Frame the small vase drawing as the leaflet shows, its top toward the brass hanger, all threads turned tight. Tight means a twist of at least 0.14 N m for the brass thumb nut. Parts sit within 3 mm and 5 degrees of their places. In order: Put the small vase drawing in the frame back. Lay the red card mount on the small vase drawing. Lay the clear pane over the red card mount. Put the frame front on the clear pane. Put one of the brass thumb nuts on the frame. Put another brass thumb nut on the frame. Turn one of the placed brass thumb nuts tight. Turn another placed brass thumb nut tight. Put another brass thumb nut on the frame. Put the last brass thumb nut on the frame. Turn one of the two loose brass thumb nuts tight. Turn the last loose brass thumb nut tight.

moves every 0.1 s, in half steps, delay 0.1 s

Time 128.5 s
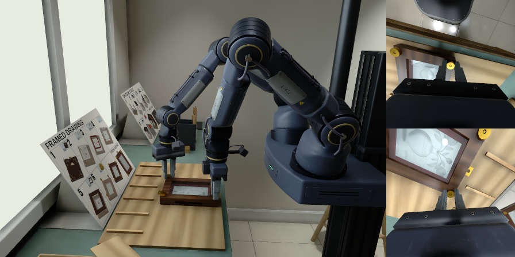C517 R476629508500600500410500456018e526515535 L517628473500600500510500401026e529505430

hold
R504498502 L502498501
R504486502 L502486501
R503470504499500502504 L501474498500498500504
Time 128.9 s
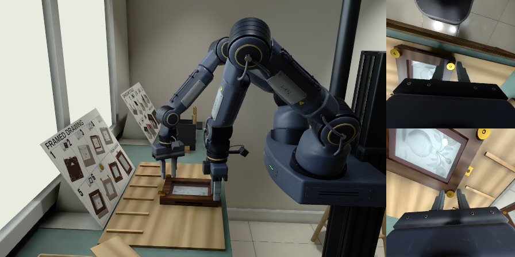C517 R476628508500600500410500456030e526515535 L517629474500600500510500401030e529505431

R509454518496496512500 L494458490502488505500
R519446538496494522506 L481450480504472511510
R528440561496490531500 L468444466505454516500
R534442575494488535506 L460448458508444520516
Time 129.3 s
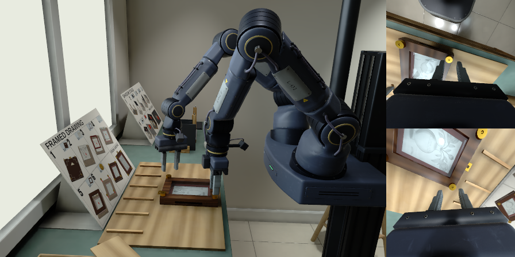C517 R478620512492600498411492454040e531505538 L515621471496600501519502402030e535499427

R542446586497486530500 L457452452508438520500
R548450593503486521503 L452454447508434520504
R550460594508486511500 L451458447510432516500
R553470595510488503500 L451464445512432512500
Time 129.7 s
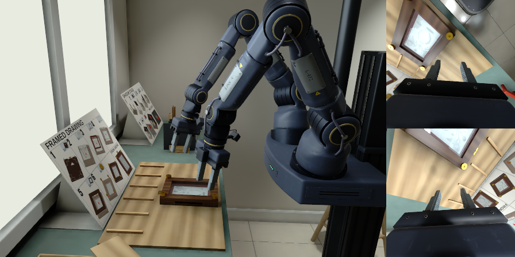C517 R486609529472596495420473447049e546489549 L506611462482598502558513420050e547491424

R551480595511488501500 L456472449513436511500e527492486
R545484585512488499500 L462478455513444511500e519494489
R536490562510492498500 L472484466509458509500e512496495
R524494541505496498500 L482488478504472506500
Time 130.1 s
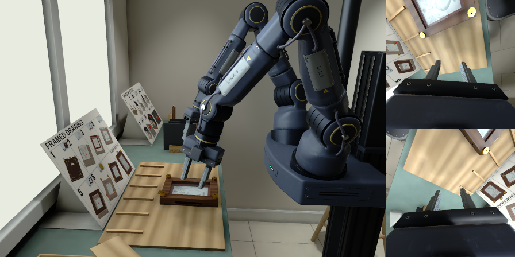C517 R496604548470595499426476438049e556483560 L496605451473596501586525455050e553488421

R513498520503498499500 L492494489501486503500
hold
R502498501
hold
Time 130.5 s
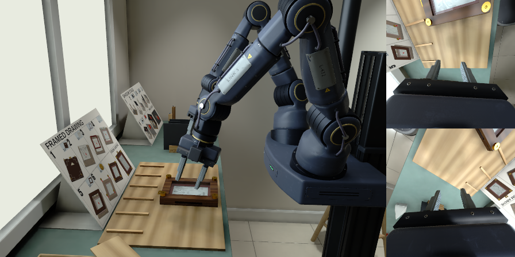C517 R499604553471596501427478435049e559482563 L494603448471596499591528468050e554488421

hold
hold
hold
hold
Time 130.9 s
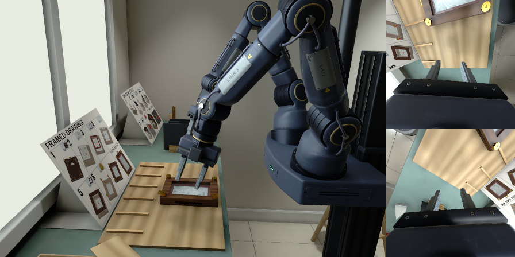C517 R499603553471596501427478435049e559482563 L494603448471596499590528467050e554488421

hold
hold
hold
hold
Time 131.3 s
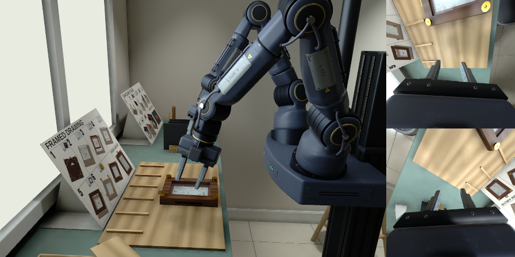C517 R499603553471596501427478435049e559482563 L494603448471596499590528467050e554488421

done
